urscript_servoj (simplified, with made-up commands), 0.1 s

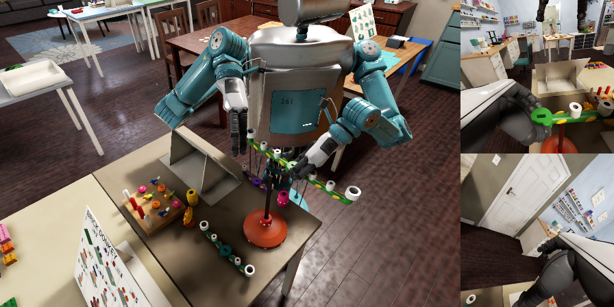R joints 78 43 -30 120 51 -110 44, 499 -251 1256, 26 0 -97, 97 0 26, 96, tips 15 -12 123, 21 106 124, 4 106 125. L joints 61 10 -46 102 58 -79 47, 450 -86 1102, -30 -47 -83, -85 53 1, 34, tips 15 -22 124, 21 -71 125, 4 -71 125. Torso joints 352. Base. Camera 961 -279 1628, -74 1 -67, 5 100 -3
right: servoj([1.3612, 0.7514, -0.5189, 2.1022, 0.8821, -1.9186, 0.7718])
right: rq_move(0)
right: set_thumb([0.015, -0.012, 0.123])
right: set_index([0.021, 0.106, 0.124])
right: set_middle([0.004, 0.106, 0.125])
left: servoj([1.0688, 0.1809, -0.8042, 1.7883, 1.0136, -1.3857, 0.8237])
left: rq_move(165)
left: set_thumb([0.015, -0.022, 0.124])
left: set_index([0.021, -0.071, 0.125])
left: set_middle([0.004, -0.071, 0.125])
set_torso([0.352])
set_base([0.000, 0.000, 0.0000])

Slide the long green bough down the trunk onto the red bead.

right: servoj([1.3614, 0.7511, -0.5181, 2.1035, 0.8831, -1.9193, 0.7729])
left: servoj([1.0906, 0.0807, -0.8792, 1.7130, 0.9861, -1.3327, 0.8220])
left: rq_move(204)
left: set_thumb([0.018, -0.052, 0.114])
left: set_index([0.020, -0.052, 0.119])
left: set_middle([0.004, -0.061, 0.121])
set_base([0.000, 0.000, -0.0001])
